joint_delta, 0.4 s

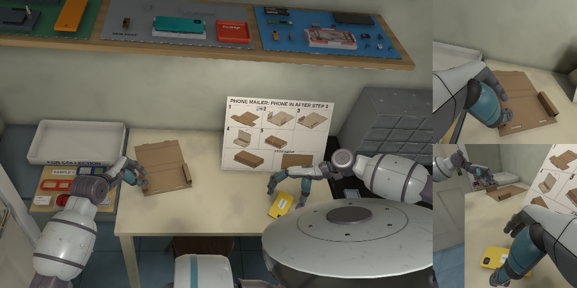R joints 103 60 -107 103 136 -43 -32, 571 -154 55, -48 36 -80, 56 83 3, 96, tips 21 -2 154, 30 114 155, 6 114 154. L joints 14 48 8 114 66 -51 40, 631 371 65, 18 -68 -71, -96 -27 2, 9, tips 22 -37 153, 24 -79 155, 9 -54 93. Torso joints 490. Base. Camera -101 236 1122, 65 -10 -75, -2 -99 11

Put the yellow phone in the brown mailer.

R544507460549393558552468t500516500i500483500m500483500 L500500500500500500500499t500500500i500500500m500500500
